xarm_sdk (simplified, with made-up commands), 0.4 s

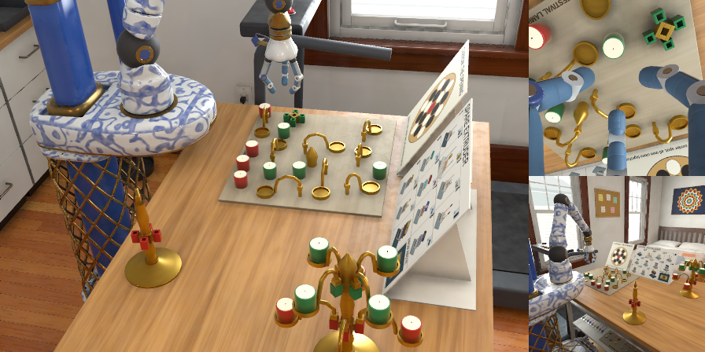R 406 146 170, 0 -1 -100, 81 58 -1, 46, tips 0 -31 147, 27 15 147, -27 16 146. Base. Camera 833 -1457 1050, -24 78 -58, 97 25 -6
arm.set_servo_cartesian([406.4, 145.6, 169.7, -179.6, 0.6, 125.8])
arm.set_gripper_position(275)
arm.move_thumb(0.0, -30.9, 146.6)
arm.move_index(27.0, 15.3, 146.6)
arm.move_middle(-26.9, 15.5, 146.5)
base.move(0.0, 0.0, 0.0)

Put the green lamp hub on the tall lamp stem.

arm.set_servo_cartesian([406.3, 210.4, 113.9, -180.0, 0.3, 138.4])
arm.set_gripper_position(276)
arm.move_thumb(0.0, -31.0, 146.6)
arm.move_index(27.1, 15.2, 146.6)
arm.move_middle(-27.1, 15.5, 146.4)
